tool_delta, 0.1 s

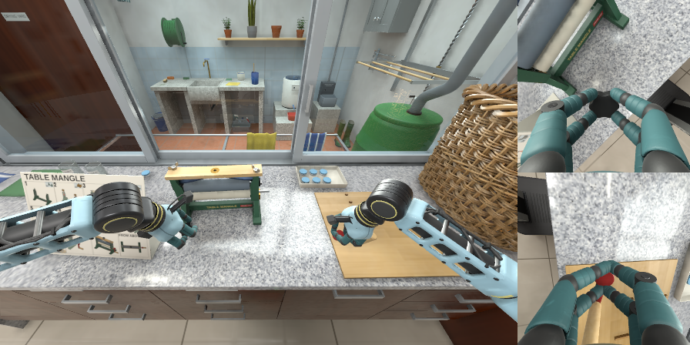R 255 492 284, -8 98 20, -3 -21 98, 0, tips 20 3 126, 19 10 132, -19 3 129, -19 -5 129. L -209 441 273, 15 91 38, 66 19 -73, 16, tips 19 16 130, 19 -16 130, -19 -17 131, -19 18 131. Base. Camera 633, 0 65 76, 100 0 0

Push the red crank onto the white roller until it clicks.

R460496528513491497500t498523483i500455458m500462464r500538465 L500500500500500500485t498471485i503543465m503547462r503453462 B500500500
